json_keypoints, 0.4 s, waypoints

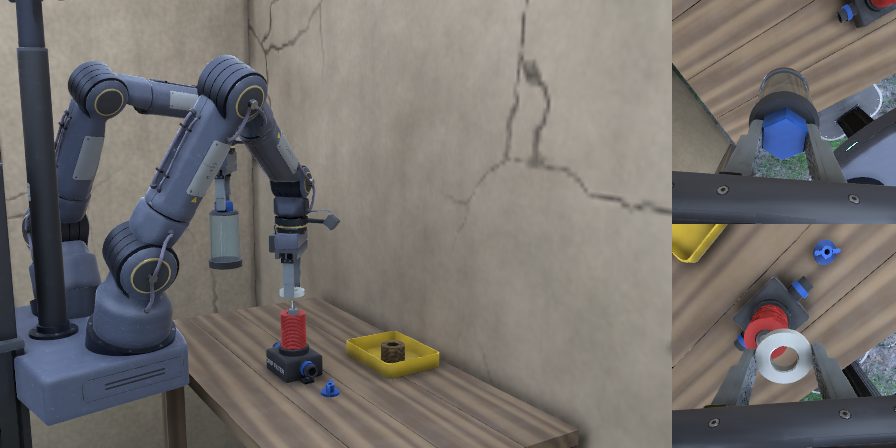R 397 -199 194, -1 0 -100, -76 -65 1, 50. L 413 81 341, 0 0 -100, -72 -70 0, 37. Base. Camera -491 -1358 589, 65 74 -18, 75 -66 -1
{"right": {"points": [398.4, -198.8, 314.4, 423.9, -176.1, 194.1, 370.6, -221.4, 194.6]}, "left": {"points": [412.8, 81.3, 460.5, 392.0, 60.9, 340.6, 433.2, 100.7, 340.4]}, "base": [0.0, 0.0, 0.000]}

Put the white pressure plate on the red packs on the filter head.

{"right": {"points": [411.6, -183.4, 302.2, 433.9, -163.3, 182.2, 388.2, -202.3, 182.2]}, "left": {"points": [412.5, 81.2, 461.0, 395.3, 64.2, 341.1, 429.3, 97.2, 340.9]}, "base": [0.0, 0.2, 0.000]}
